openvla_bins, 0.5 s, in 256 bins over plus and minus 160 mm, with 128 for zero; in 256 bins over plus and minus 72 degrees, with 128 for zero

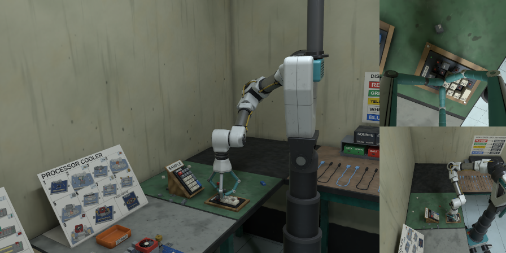R 152 333 1588, 6 97 24, 75 11 -65, 10, tips 0 -4 166, 13 6 168, -14 7 167. Base. Camera 724, -6 -97 -24

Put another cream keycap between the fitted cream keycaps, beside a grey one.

128 129 129 128 128 128 0 128 128 128 128 128 128 128 128 128 128 128 128
